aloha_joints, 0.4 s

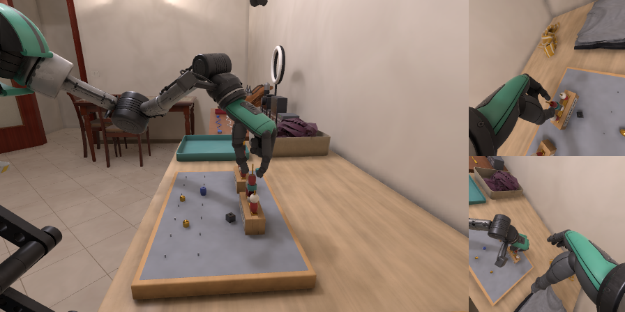R joints 109 19 -60 79 -105 93 -153, 552 4 426, 0 0 -100, 86 52 0, 96, tips 15 -12 123, 21 106 124, 4 106 125, -13 107 122, -28 104 102. L joints 60 26 -40 90 45 -78 9, 610 88 141, 1 1 -100, -86 50 -1, 9, tips 15 -29 124, 16 -61 126, 7 -45 63, -10 -43 56, -22 -41 51. Torso joints 228. Camera 576 -359 319, -1 95 -32, 100 1 1
[1.039, 0.450, -0.701, 1.576, 0.788, -1.365, 0.155, 0.10, 0.015, -0.029, 0.124, 0.016, -0.061, 0.126, 0.007, -0.045, 0.063, -0.010, -0.043, 0.056, -0.022, -0.041, 0.051, 1.898, 0.327, -1.039, 1.377, -1.827, 1.618, -2.675, 1.00, 0.015, -0.012, 0.123, 0.021, 0.106, 0.124, 0.004, 0.106, 0.125, -0.013, 0.107, 0.122, -0.028, 0.104, 0.102, 0.228]

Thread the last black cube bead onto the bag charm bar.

[1.056, 0.495, -0.743, 1.710, 0.765, -1.384, 0.051, 0.17, 0.015, -0.025, 0.124, 0.015, -0.069, 0.126, 0.007, -0.043, 0.071, -0.010, -0.040, 0.064, -0.021, -0.039, 0.057, 1.898, 0.327, -1.039, 1.377, -1.827, 1.618, -2.674, 1.00, 0.015, -0.012, 0.123, 0.021, 0.106, 0.124, 0.004, 0.106, 0.125, -0.013, 0.107, 0.122, -0.028, 0.104, 0.102, 0.228]
